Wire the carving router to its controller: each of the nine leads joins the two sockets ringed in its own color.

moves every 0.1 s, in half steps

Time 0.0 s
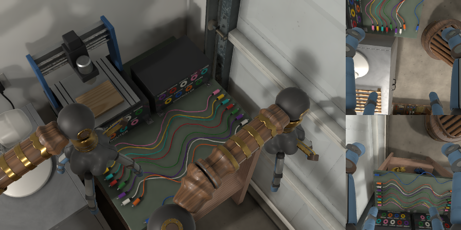C560 R567792383500600500400500505195t500390679i609500679m500609679r391500679e494737311 L443773362500600500600500495195t500610679i610500679m500390679r390500679e365724296

R503498497 L503498497
Ri503500499r497500499
Ri513500494r487500494
Ri523500489r477500489
Ri526500486r474500486
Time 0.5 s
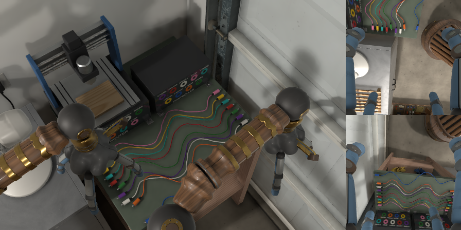C560 R568792383500600500400500505195t500390679i627500671m500609679r373500671e494737311 L443772362500600500600500495195t500610679i610500679m500390679r390500679e365724296

Ri521500486r479500486
Ri513500489r487500489
Ri505500496r495500496
Ri507500494r493500494
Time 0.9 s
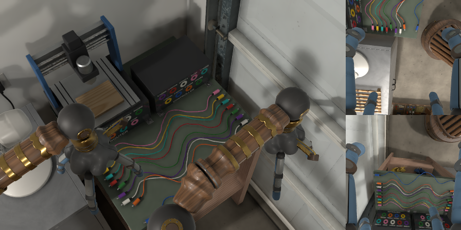C560 R568792383500600500400500505195t500390679i640500663m500609679r360500663e494737311 L443772362500600500600500495195t500610679i610500679m500390679r390500679e365724296

Li499500500r501500500
R500500500t500506500m500494500 L500498500t500494500i494500500m500506500r506500500
R497500503t500512500m500489500 L499498503t500488500i488500500m500512500r512500500
Rt500511500m500489500 L499498503t500489500i488500500m500511500r511500500
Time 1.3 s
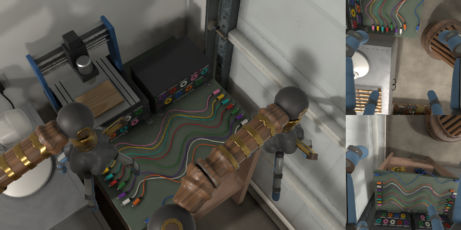C560 R567792384500600500400500505181t500400679i646500658m500600679r354500658e494737311 L442772362500600500600500495181t500600679i600500679m500400679r400500679e365724296

Rt500509500m500489500 Lt500492500i489500500m500511500r511500500
Rt500506500m500489500 Lt500494500i489500500m500511500r511500500
Rt500505500m500489500 Lt500495500i489500500m500511500r511500500
Rt500505500m500489500 Lt500494500i489500500m500511500r511500500
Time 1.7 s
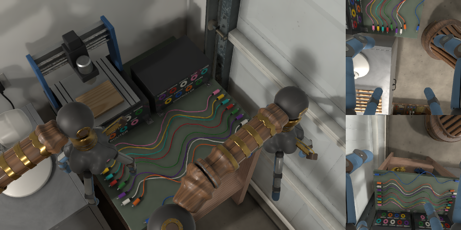C560 R567792384500600500400500505162t500408679i646500658m500589679r354500658e494737311 L442772362500600500600500495162t500593679i588500679m500411679r412500679e365724297

Rt500507500m500489500 Lt500493500i489500500m500511500r511500500
Rt500508500m500489500 Lt500492500i489500500m500511500r511500500
R503498497t500508500m500489500 L505496496t500491500i489500500m500511500r511500500
Rt500508500m500489500 Lt500491500i488500500m500511500r512500500
